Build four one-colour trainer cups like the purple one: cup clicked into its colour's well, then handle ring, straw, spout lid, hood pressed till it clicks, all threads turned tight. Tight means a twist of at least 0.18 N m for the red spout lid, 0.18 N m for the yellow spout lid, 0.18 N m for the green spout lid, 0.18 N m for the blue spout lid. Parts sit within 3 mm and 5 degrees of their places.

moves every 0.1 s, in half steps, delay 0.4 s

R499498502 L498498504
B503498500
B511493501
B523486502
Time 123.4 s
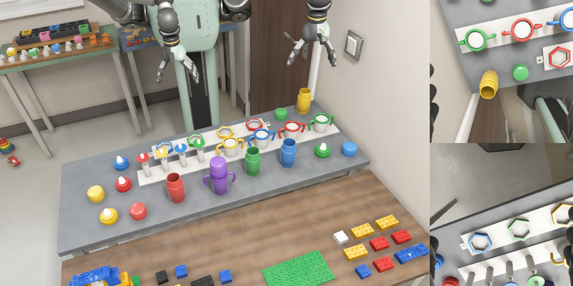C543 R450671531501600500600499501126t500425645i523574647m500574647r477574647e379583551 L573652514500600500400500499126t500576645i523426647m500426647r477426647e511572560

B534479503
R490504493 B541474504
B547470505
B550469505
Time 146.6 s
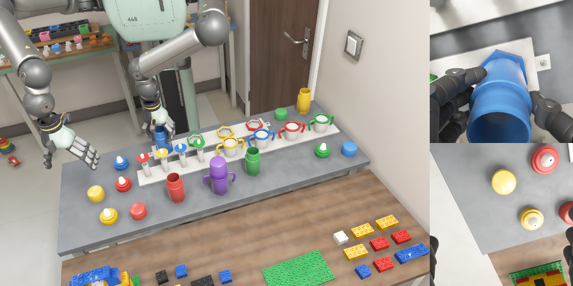C543 R373680429501600500600499504126t500425645i523574647m500574647r477574647e336578488 L431713492503600500400503501048t500533643i523477645m500467646r477475646e490603484

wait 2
Lt500475493i500512497m500517497r500513497
Lt500501500i500501500m500501500r500501500
Li500499500m500499500r500499500
hold
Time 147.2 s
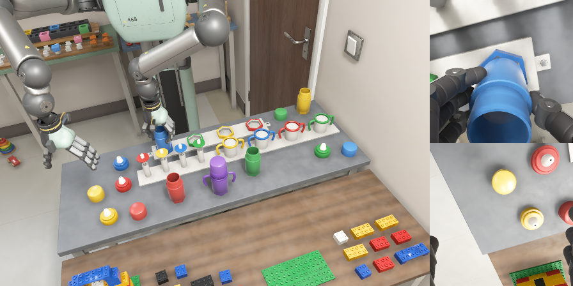C543 R373680429501600500600499504126t500425645i523574647m500574647r477574647e336578488 L431713492503600500400503501048t500533643i523477646m500467646r477475646e490603484

Lt500499500i500499500m500499500r500499500
L501496503t500499500i500499500m500499500r500499500
L501488503t500503500i500495500m500495500r500495500
L501476503t500508501i500485500m500492500r500486500
L501450503t500514501i500480500m500490500r500483500
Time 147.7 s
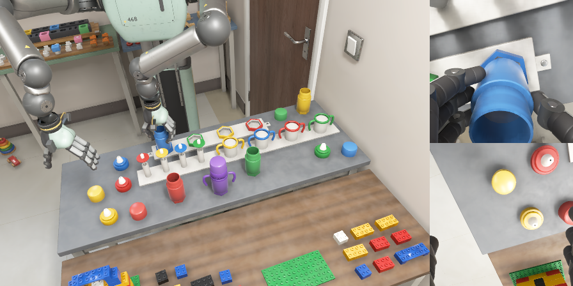C543 R373680429501600500600499504126t500425645i523574647m500574647r477574647e336578488 L431713491503600499400503501053t500536643i523475646m500466647r477474646e491603484

L504428500t500514501i500482500m500489500r500484500
L513428497t500513500i500486500m500488499r500486500
L529438492t500511500i500489500m500489500r500488500
L560462479t500507500m500493500
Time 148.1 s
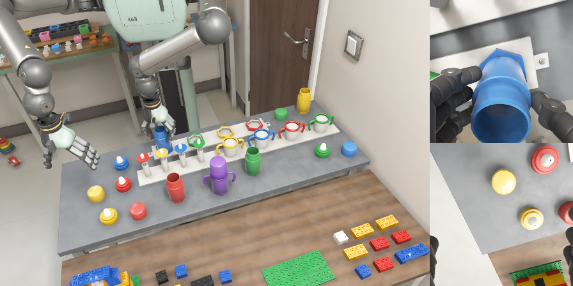C543 R373680429501600500600499504126t500425645i523574647m500574647r477574647e336578488 L431710492502600499400502501059t500539644i523470646m500462647r477469646e491601484

L593484466t500503500m500497500
L617496458502500501500t500499500
L629498453t500499500
L631500452
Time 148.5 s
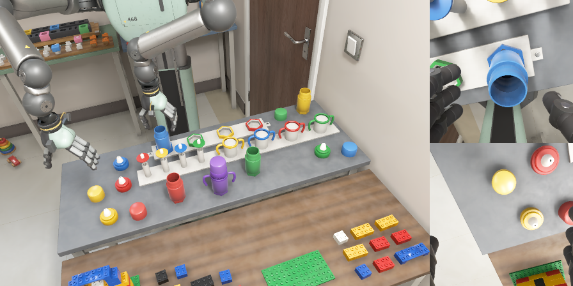C543 R373680429501600500600499504126t500425645i523574647m500574647r477574647e336578488 L434695491502600499400502501087t500554645i523450647m500449647r477450647e497591485

L629498453499502502500e600490555
L627498452e586488556
L631498452
L629498453
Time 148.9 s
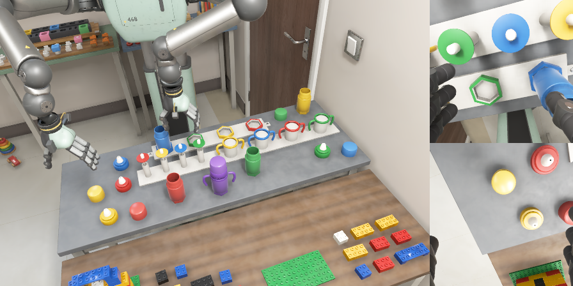C543 R373680429501600500600499504126t500425645i523574647m500574647r477574647e336578488 L457693481501600500400501501092t500555645i523446646m500446647r477446646e520588491

L627500452
L615510457500502500500
L602518462
L571524475
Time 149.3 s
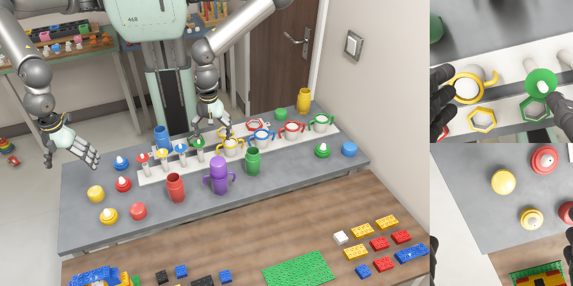C543 R373680429500600500600500504126t500425645i523574647m500574647r477574647e336578488 L486693470500600500400500502092t500555645i523446646m500446647r477446646e541586504

L538524486
L513514496
hold
hold
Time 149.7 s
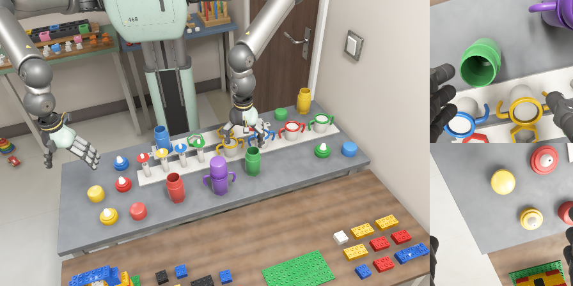C543 R373680429500600500600500504126t500425645i523574647m500574647r477574647e336578488 L512695460499600500400499503092t500555645i523446646m500446647r477446646e550588513

hold
hold
L496498503
L495498502
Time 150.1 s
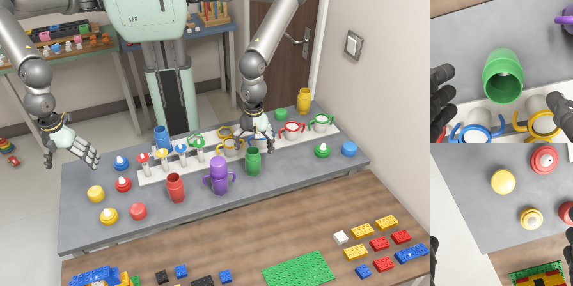C543 R373680429500600500600500504126t500425645i523574647m500574647r477574647e336578488 L518699458500600500400500503092t500555645i523446646m500446647r477446646e551590513

hold
hold
hold
L498524504t500496500i500504500m500503500r500504500
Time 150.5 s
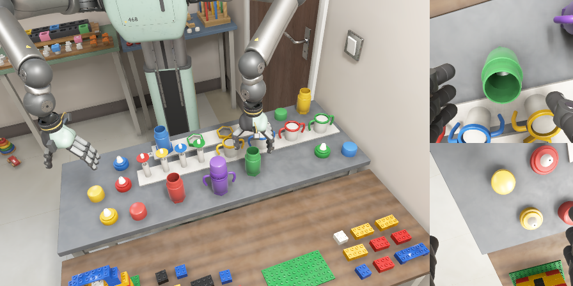C543 R373680429500600500600500504126t500425645i523574647m500574647r477574647e336578488 L517699458500600499400500503092t500555645i523446646m500446647r477446646e551590513

L498550504499500502500t500493500i500507500m500507500r500507500e491522487
L499560502t500490500i500510500m500510500r500510500e487528482
L499558502t500490500i500511500m500511500r500511500e488528483
L498544504i500512500m500512500r500512500
